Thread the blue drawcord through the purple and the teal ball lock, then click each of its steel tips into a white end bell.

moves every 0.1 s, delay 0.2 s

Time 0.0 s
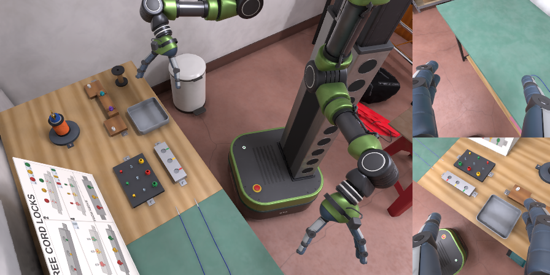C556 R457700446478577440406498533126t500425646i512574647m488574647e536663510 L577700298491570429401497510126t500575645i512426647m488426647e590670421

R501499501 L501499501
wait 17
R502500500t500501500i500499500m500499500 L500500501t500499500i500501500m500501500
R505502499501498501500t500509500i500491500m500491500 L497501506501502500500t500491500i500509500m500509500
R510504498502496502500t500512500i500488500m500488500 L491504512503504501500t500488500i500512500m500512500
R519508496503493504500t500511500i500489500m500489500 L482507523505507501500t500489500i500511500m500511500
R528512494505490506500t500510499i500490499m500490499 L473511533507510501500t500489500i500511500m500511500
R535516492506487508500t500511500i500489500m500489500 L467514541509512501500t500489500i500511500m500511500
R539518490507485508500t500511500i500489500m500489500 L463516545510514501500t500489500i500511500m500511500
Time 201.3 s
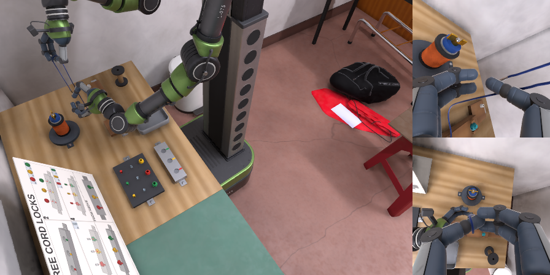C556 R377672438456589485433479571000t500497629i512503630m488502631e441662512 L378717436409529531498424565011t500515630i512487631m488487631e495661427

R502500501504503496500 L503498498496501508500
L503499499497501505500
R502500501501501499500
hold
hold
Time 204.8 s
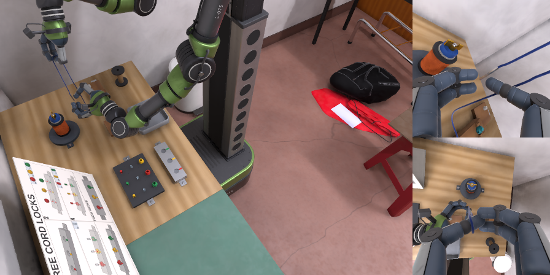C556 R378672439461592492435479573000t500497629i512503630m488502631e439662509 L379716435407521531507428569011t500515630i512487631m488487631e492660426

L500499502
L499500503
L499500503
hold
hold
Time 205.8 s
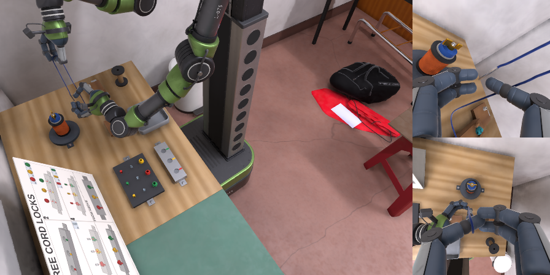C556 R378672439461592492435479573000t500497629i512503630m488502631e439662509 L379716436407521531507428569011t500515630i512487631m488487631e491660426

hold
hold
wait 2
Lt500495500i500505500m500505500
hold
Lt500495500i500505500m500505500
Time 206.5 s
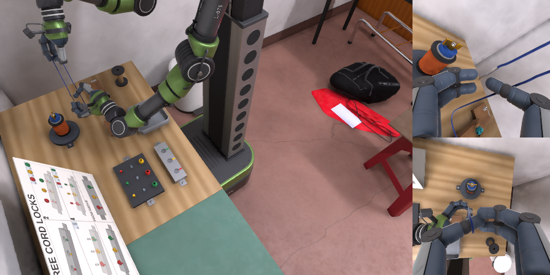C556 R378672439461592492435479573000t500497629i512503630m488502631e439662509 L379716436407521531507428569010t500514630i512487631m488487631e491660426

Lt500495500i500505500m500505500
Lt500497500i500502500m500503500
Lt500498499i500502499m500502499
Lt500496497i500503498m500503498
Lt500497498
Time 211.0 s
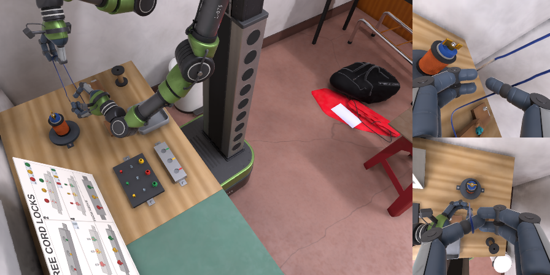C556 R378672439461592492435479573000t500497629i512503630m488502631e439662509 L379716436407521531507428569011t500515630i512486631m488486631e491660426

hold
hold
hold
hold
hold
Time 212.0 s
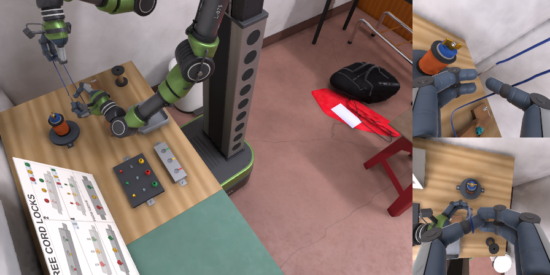C556 R378672439461592492435479573000t500497629i512503630m488502631e439662509 L379716436407521531507428569011t500515630i512486631m488486631e491660426

hold
hold
hold
hold
hold
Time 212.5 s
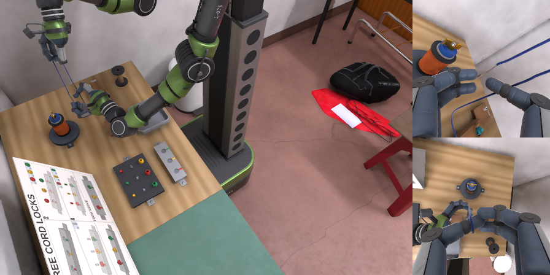C556 R378672439461592492435479573000t500497629i512503630m488502631e439662509 L379716436407521531507428569011t500515630i512486631m488486631e491660426

hold
hold
hold
hold
hold
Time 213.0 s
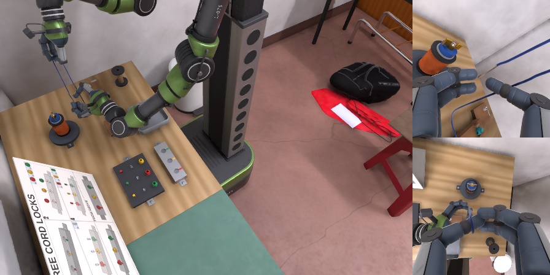C556 R378672439461592492435479573000t500497629i512503630m488502631e439662509 L379716436407521531507428569011t500515630i512486631m488486631e491660426

hold
hold
hold
hold
hold
hold
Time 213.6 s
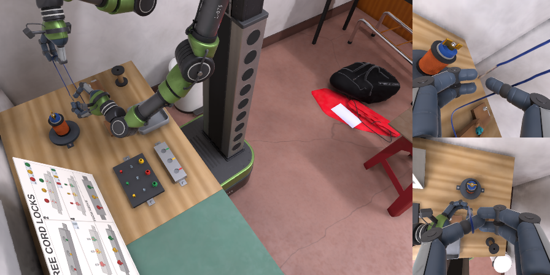C556 R378672439461592492435479573000t500497629i512503630m488502631e439662509 L379716436407521531507428569011t500515630i512486631m488486631e491660426

hold
hold
hold
hold
hold
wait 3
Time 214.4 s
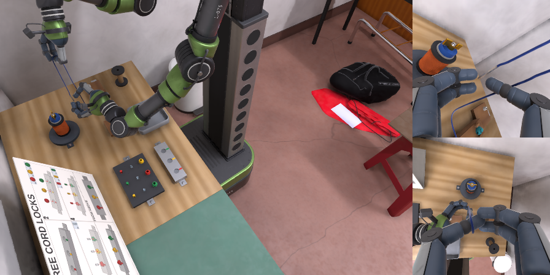C556 R378672439461592492435479573000t500497629i512503630m488502631e439662509 L379716436407521531507428569011t500515630i512486631m488486631e491660426

hold
hold
hold
hold
hold
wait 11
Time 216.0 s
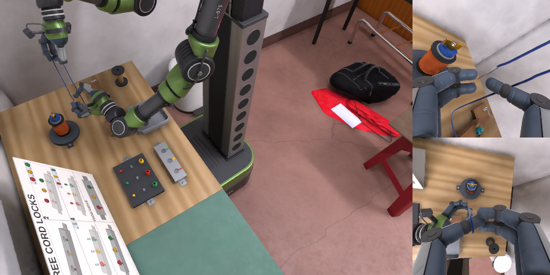C556 R378672439461592492435479573000t500497629i512503630m488502631e439662509 L379716436407521531507428569011t500515630i512486631m488486631e491660426

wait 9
Lt500495500i500505500m500506500
hold
L501498500t500495500i500505500
Lt500495500i500505500m500506500
Lt500495500i500505500
Lt500498499i500502499m500502499
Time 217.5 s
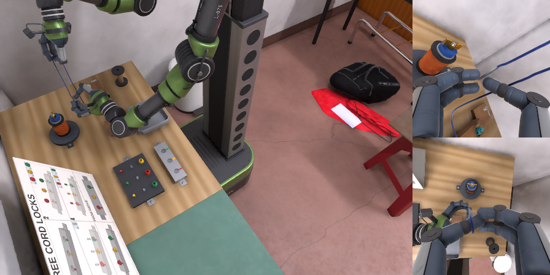C556 R378672439461592492435479573000t500497629i512503630m488502631e439662509 L379716436407521531507428569001t500510630i512491631m488492631e491660426

Lt500495496i500504497m500505497
Lt500492495i500506496m500507496
Li500506497
Lt500498499i500502500m500502499
Lt500501501i500500501m500501500
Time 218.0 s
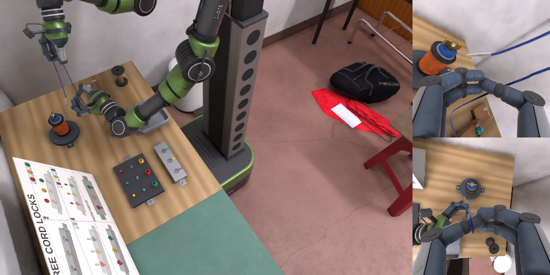C556 R378672439461592492435479573000t500497629i512503630m488502631e439662509 L379716436407521531507428569000t500504627i512496629m488497630e491660426

Lm500501500
Lm500501500
hold
hold
Lm500501499
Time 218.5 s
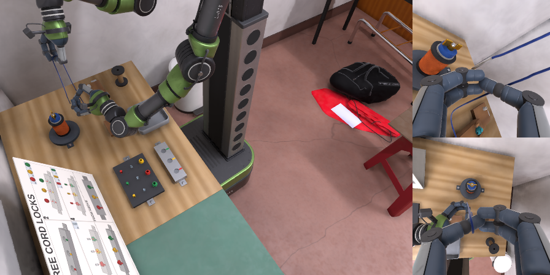C556 R378672439461592492435479573000t500497629i512503630m488502631e439662509 L379716436407521531507428569000t500505629i512496630m488497631e491660426

hold
hold
L505499500t500502502i500497502m500497502
L510498498499500500500t500517511i500484510m500483510
L518497496497499499500t500533515i500465516m500466516
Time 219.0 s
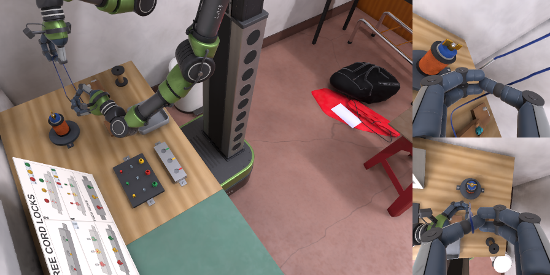C556 R378672439461592492435479573000t500497629i512503630m488502631e439662509 L379716436407521531507428569000t500505629i512495631m488496631e492660426

L525497495494499498500t500537513i500460513m500460513
L533499497490498495500t500528507
R502501500500501500500 L538501499486497493500t500516502m500484501
R501505500501504499500 L541505502483496492500
R501511501502507498500 L540508505481496491500i500498500
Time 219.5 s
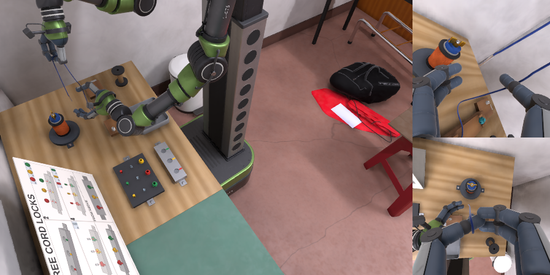C556 R378672439461592492435479573000t500497629i512503630m488502631e439662510 L388716434408527528503433574071t500544645i512455646m488456647e508663430

R501519501503512498500 L538511509480496490500
R501526501504516497500 L533512513479496490500
R502532501505519497500 L527513520479496490500
R502535501505520497500 L520513527479496490500
R502536501505521497500 L514514533479496489500
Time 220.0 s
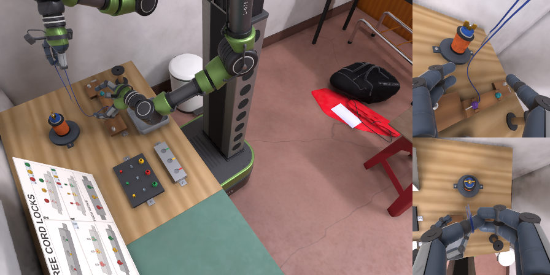C556 R378679439464593501445478581000t500497629i512503630m488502631e440662510 L403721438412546512490457590079t500548645i512452646m488452646e529663437

R501536501505522496500 L508514536479496489500
R501534500505520496500 L503515537479496490500
R501533500505519497500 L497515536480496491500
R501530501504515498500 L493514533482496492500
R501527502503512498500 L490512528484497493500
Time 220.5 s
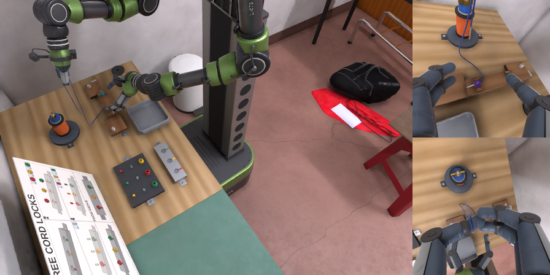C556 R378694439472594518470473592000t500497629i512503630m488502631e441662509 L407728451421561491480489597079t500548645i512452646m488452646e533662431

R500523503501507499500 L490508521488498495500
R500519503 L492506514492498496500
R499517503 L496503508495499498500
R498515504
R497513505
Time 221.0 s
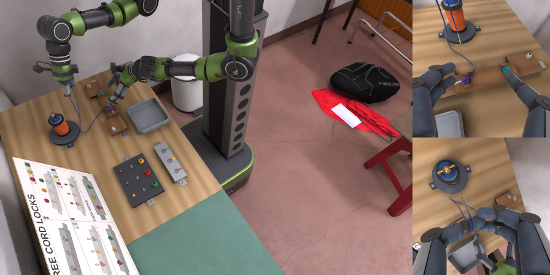C556 R378705440477594525482471594000t500497629i512503630m488502631e441662509 L404733460427564476476509597079t500548645i512452646m488452646e524663431

R495512507
R493511509
R492509511
R492509512500501500500
R492509512501502500500
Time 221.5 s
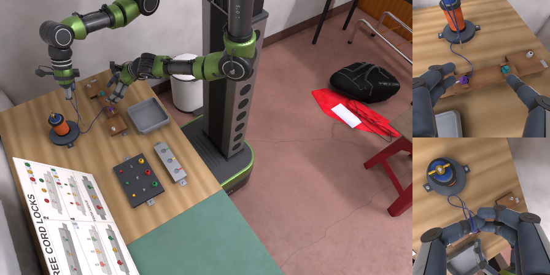C556 R376710443477594525482471594000t500497629i512503630m488502631e441662511 L403733460427564475476511596079t500548645i512452646m488452646e524663431

R491510512502505499500
R491510512502508498500
R491511513503512496500
R491513514504516495500
R491514514505518495500
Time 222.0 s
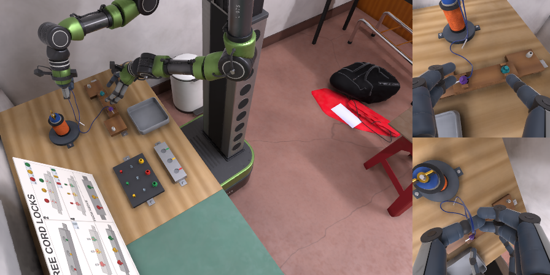C556 R372715447480594528488469594000t500497629i512503630m488502631e440662511 L403733460427564475476511596079t500548645i512452646m488452646e524663431

R491514515506520495500
R490514514505519495500
R491514513505518495500
R491516513504515496500
R492517511503512497500
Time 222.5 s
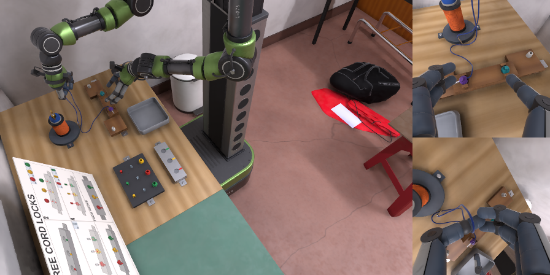C556 R368721453496592538510462592000t500497629i512503630m488502631e434661507 L403733460427564475476511596079t500548645i512452646m488452646e524663431

R493518510502508498500
R494518508
R495518507
R496516506
R497512505
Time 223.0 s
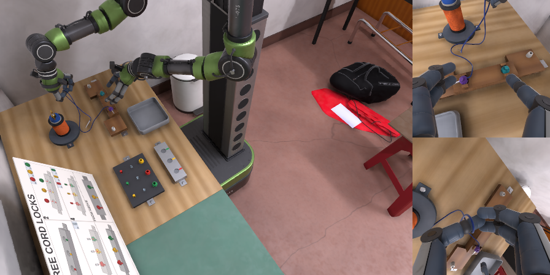C556 R365728458506591542521458588000t500497629i512503630m488502631e431659505 L403733460427564475476511596079t500548645i512452646m488452646e524663431

R498508503
hold
R500501501
hold
hold
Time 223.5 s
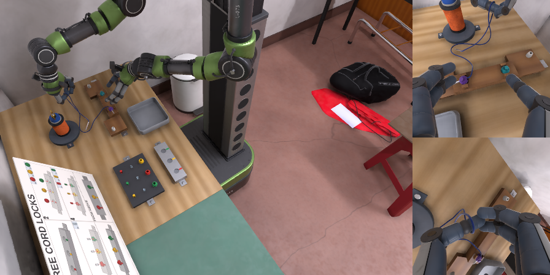C556 R363733459506591542521458588000t500497629i512503630m488502631e430659505 L403733460427564475476511596079t500548645i512452646m488452646e524663431

hold
hold
hold
hold
hold
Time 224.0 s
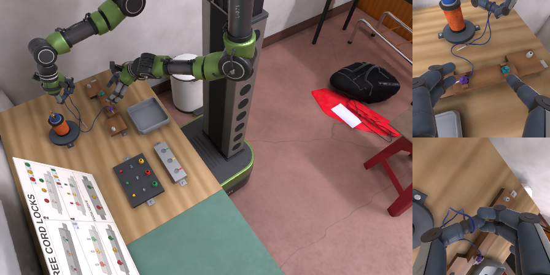C556 R363733459506591541521458588000t500497629i512503630m488502631e430659505 L403733460427564475476511596079t500548645i512452646m488452646e524663431

hold
hold
hold
hold
hold
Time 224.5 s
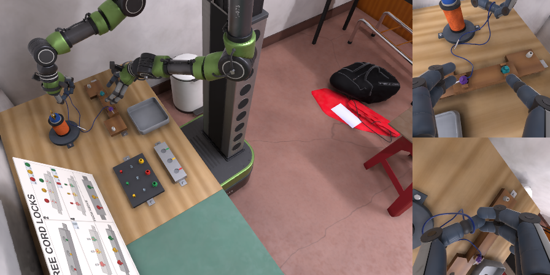C556 R363733459506591541521458588000t500497629i512503630m488502631e430659505 L403733460427564475476511596079t500548645i512452646m488452646e524663431

hold
hold
hold
hold
hold
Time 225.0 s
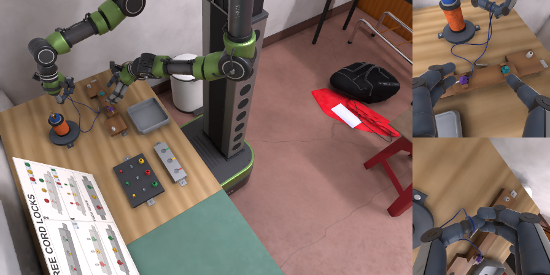C556 R363733459506591541521458588000t500497629i512503630m488502631e430659505 L403733460427564475476511596079t500548645i512452646m488452646e524663431

hold
hold
hold
hold
hold
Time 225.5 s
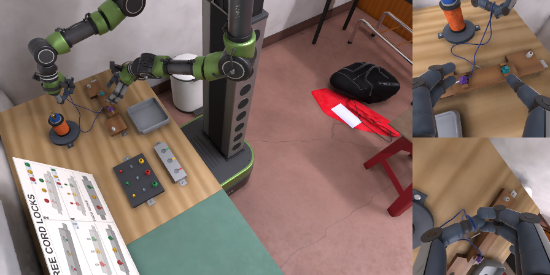C556 R363733459506591541521458588000t500497629i512503630m488502631e430659505 L403733460427564475476511596079t500548645i512452646m488452646e524663431

hold
hold
hold
hold
hold
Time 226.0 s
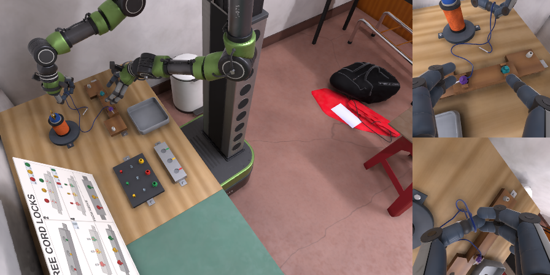C556 R363733459506591541521458588000t500497629i512503630m488502631e430659505 L403733460427564475476511596079t500548645i512452646m488452646e524663431

hold
hold
hold
hold
hold
